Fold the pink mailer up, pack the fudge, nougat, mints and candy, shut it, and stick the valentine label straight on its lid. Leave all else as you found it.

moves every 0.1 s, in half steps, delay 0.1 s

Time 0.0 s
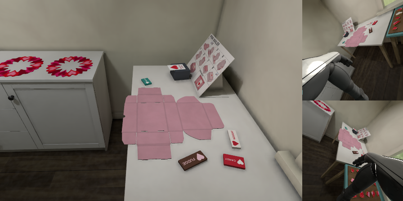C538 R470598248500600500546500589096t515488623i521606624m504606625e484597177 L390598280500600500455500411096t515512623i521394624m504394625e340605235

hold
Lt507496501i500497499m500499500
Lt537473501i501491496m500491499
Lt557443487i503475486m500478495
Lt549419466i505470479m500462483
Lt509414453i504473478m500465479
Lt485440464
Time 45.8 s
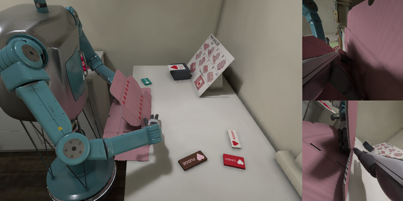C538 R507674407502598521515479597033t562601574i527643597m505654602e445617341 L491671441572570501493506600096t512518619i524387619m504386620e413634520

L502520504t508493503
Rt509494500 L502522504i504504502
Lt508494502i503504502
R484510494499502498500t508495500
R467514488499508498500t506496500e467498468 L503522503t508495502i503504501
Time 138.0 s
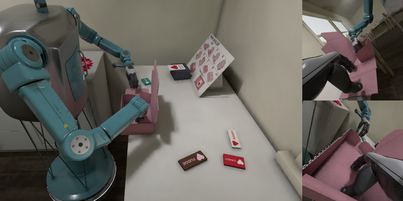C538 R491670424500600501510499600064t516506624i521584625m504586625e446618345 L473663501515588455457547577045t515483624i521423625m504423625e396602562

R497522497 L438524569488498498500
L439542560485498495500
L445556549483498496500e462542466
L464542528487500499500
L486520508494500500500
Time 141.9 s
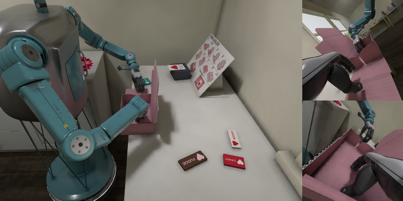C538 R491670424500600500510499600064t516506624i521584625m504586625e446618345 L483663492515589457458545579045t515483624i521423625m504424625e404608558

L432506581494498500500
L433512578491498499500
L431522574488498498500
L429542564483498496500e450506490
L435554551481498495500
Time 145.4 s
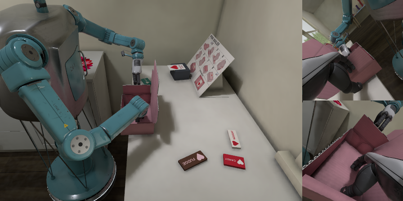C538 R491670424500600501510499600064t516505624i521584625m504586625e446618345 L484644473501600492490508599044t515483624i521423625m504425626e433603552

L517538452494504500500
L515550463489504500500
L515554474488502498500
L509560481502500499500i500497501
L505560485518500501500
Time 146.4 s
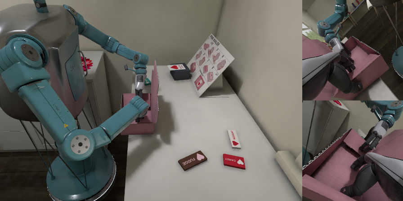C538 R491670424500600501510499600064t516505624i521584625m504586625e446618345 L488660461501600495493505600046t515484624i521423626m504421626e439612538

L503506501503498501500t500493499
L502512499
L502518499504500500500t500492500i500505500m501503500
L501522502504500500500t500491499
L501522502505500502500t500493499m500501500
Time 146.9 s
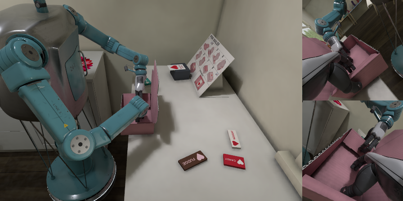C538 R491670424500600501510499600064t516505624i521584625m504586625e446618345 L488663462501600498493502600039t515481624i521428625m505425625e440612537

L502522499505500502500t500496499i500499500m500499500
L501516497t501498500
Lt501499500i500498500
Lt501499500m500499500
Lt500499500
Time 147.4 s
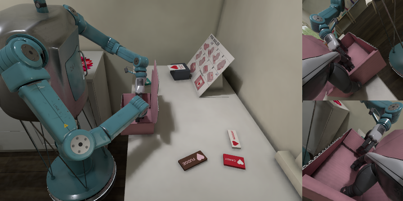C538 R491670424500600501510499600064t516505624i521584625m504586625e446618345 L488665462500600501493499600041t515481624i521426625m504424625e440613536

hold
Lt501496500i500502500
L502504499t502483497i499509498m500505499
L503506501t502480496i499511498m500506499
L501506502t502479495i500512498m500506499
Lt502479495i500511498m500505499
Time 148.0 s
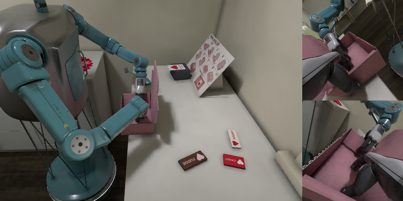C538 R491670424500600500510499600064t516505624i521584625m504586625e446618345 L488666463500600501493499600032t515477624i520431624m505429624e440613537

L501504497t502479495i500510498m500505499
L501504497t502478494i500509498m500504499
L500504500t502477494i500508498m500504500
L500504500t502477493i500509498m500504500
L500504500t502477493i499511497
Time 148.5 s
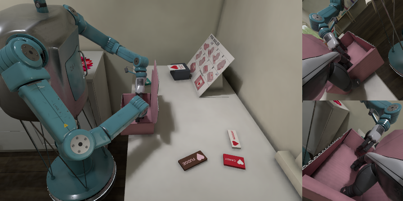C538 R491670424500600501510499600064t516505624i521584625m504586625e446618345 L488666464500600501493499600022t516472623i521436624m505435623e439612537

L500506500t502477492i499512496
L499506503i499513495m500504498
L500506504t502476491i500514495m500505498
Lt502473490i500517494m500508497
L500506504
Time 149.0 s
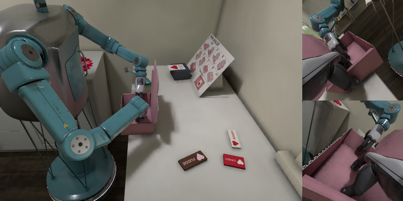C538 R491670424500600500510499600064t516505624i521584625m504586625e446618345 L488666464500600501493499600019t515469623i521436624m504435623e439612538

Lt503472489i499518494m500508497
L500506504
L500506506t503472488i499520493m500510497
L500506506
L500506506t503471487i499521492m500510496
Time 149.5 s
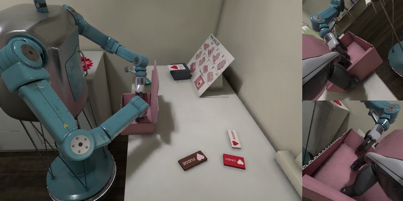C538 R491670424500600500510499600064t516505624i521584625m504586625e446618345 L488666465500600500493500600016t516467623i521437624m504436623e439612538

Lt503470487i499521492m501511496
Lt503470486i499520492
Lt503472487i499516493m500505499
Lt503471486i498518493m500506499
Lt503470485i497519492m500507498
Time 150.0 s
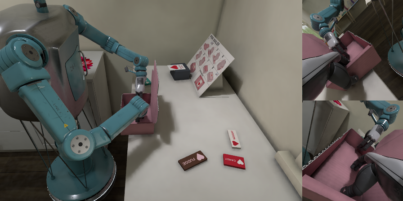C538 R491670424500600500510499600064t516505624i521584625m504586625e446618345 L488666466500600501492499600004t516462622i524444623m505442622e438612539

Lm500507497
Lt501475489i495514494m500505498
L499506498t502482493i499509496m500502499
L501508497t502486495i500507497m500501499
Lt501489496i499505498
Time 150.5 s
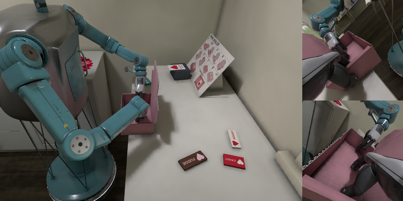C538 R491670424500600500510499600064t516505624i521584625m504586625e446618345 L488666466500600501493499600004t515462622i521443624m504442623e438612539

Lt501491498i499504499m500501500
Lt501493498i499503499m500501500
Lt501494498m500501500
Li500502500m500500499
Lt501495499i500501500
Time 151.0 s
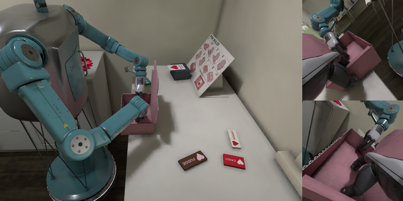C538 R491670424500600500510499600064t516505624i521584625m504586625e446618345 L488666466500600501493499600006t515463623i520443624m504442623e438612539

hold
Li500502499m500501500
Lt500496499
Lt500498499i500501500
Lt500501500i500499501m500499500
Lt500501500i500498500m500498500
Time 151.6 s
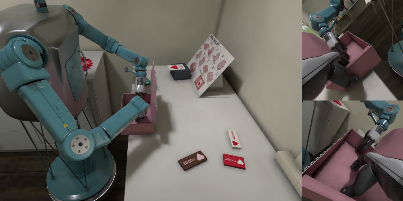C538 R491670424500600501510499600064t516505624i521584625m504586625e446618345 L488667466500600501493499600007t515465623i521443624m504442622e438612539

Lt500501500i500497500m500497500
Lt500502500i500497500m500497500
Lt500506500i500492501m500493501
Lt500509501i500492501m500493502
Lm500495502
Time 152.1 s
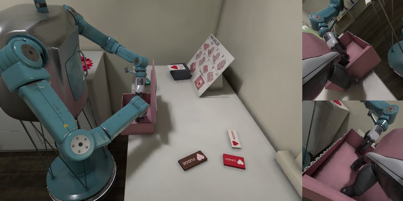C538 R491670424500600501510499600064t516505624i521584625m504586625e446618345 L488667466500600501493499600019t515470623i521436625m504436623e438612538

Li500497500m500497502
Lm500498501
hold
Li500499500
hold
L503494501
L503456501
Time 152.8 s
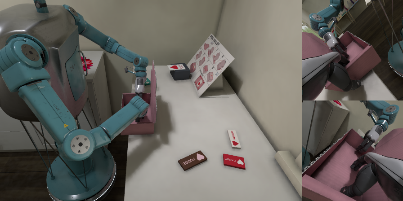C538 R491670424500600501510499600064t516505624i521584625m504586625e446618345 L488667466500600501493499600030t515475624i521431625m504431625e438612539

L501416502
L504402509493498499500
L507416521484498498500
L513446540468496496500
L516470554455492495500
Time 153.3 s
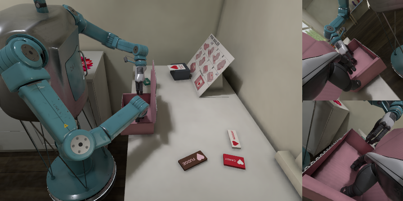C538 R491670424500600501510499600064t516505624i521584625m504586625e446618345 L489647468502600493492507599030t515475624i521431625m504431625e437606546

L520484563449490493500
L520490563449490491500
L522492562449488491500
L521492561449488493500
L523492560449488491500
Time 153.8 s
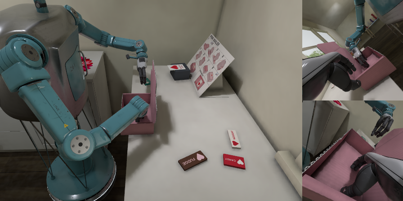C538 R491670424500600501510499600064t516505624i521584625m504586625e446618345 L493642483511587451485550585030t515476624i521431625m504431625e422610552

L528494556450490490500
L550498542463492494500
L571502525475494497500
L572504502487498499500
L558504484
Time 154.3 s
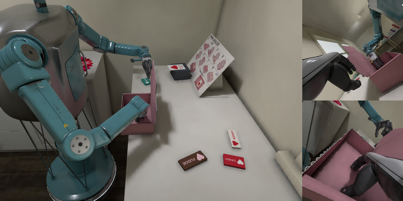C538 R491670424500600501510499600064t516505624i521584625m504586625e446618345 L505640492519565426484576563030t515476624i521431625m504431625e429616542

L528504464e527500482
L500502454502498499500e494508496
L470504460500494500500e457516511
L445504473500492500500
L427504481500490500500
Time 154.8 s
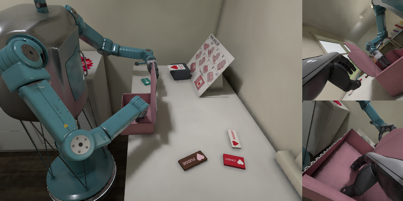C538 R491670424500600501510499600065t516505624i521584625m504586625e446618345 L507640484521564426483577562030t515476624i521431625m504431625e425618542

L418504476500490500500
L425506460500484500500i501500500
L439506441500478500500e418508511
L462500425501472502500i501497501
L484496420503468503500i501497501
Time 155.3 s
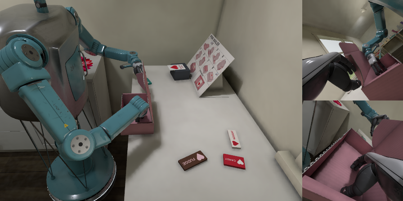C538 R490670424500600501510499600065t515505624i522584625m505586625e446618345 L489641474532565431473576559029t515476624i521433625m504431625e404620547

L505494435503472503500i501497501
L519494453503480503500i501497500
L528494462503484503500i500500499m500498501e551476518
L528492462503486503500i499501500e579450534
L530494468503486501500m500497501e603428539
